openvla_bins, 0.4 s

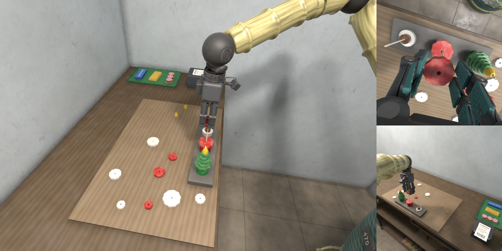R 66 -27 703, -6 77 64, -16 62 -77, 47. Camera 607, 5 -77 -64

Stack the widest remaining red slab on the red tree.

133 131 125 128 128 128 85
